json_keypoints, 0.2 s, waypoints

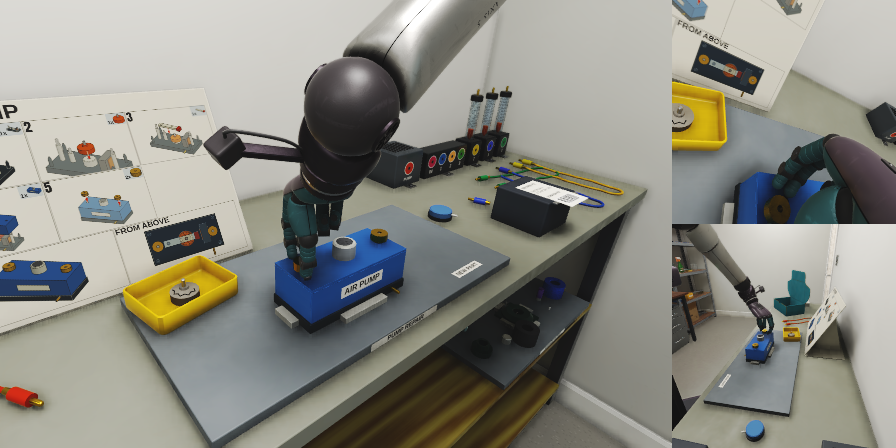R 485 288 98, 0 0 -100, 98 -18 0, 32, tips 15 23 125, 24 70 125, 7 70 126, -9 41 64, -22 39 58. Camera 72 455 369, 80 -41 -45, -43 -90 5
{"arm": {"points": [485.2, 287.6, 218.4, 459.6, 292.5, 98.4, 510.4, 283.2, 98.3], "thumb": [15.0, 23.5, 124.6], "index": [23.6, 70.0, 125.5], "middle": [6.7, 70.2, 125.9], "ring": [-9.5, 40.9, 63.8], "little": [-21.7, 38.9, 58.5]}}

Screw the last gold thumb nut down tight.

{"arm": {"points": [483.0, 286.7, 219.5, 459.3, 274.8, 99.6, 505.7, 298.5, 99.4], "thumb": [15.6, 23.0, 124.7], "index": [23.6, 70.3, 125.5], "middle": [6.7, 70.0, 125.9], "ring": [-10.5, 40.9, 65.4], "little": [-20.7, 38.7, 59.7]}}
